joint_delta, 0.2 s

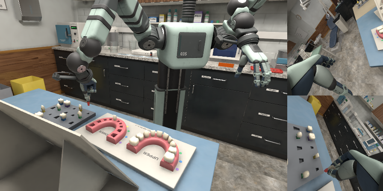R joints 140 31 -31 104 35 -55 125, 238 -508 97, -1 0 -100, -98 20 0, 1, tips 12 30 105, 14 50 106, 6 37 53, -8 34 48. L joints 145 10 55 117 54 -2 12, 472 45 230, 0 0 -100, -100 0 0, 81, tips 13 10 103, 18 -89 104, 3 -89 105, -11 -90 102. Torso joints 755. Base. Camera 933 -408 395, -90 19 -39, 20 98 2

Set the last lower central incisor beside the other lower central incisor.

R500451506539493538447499t502515495i501485495m500501499r500500500 B500500500
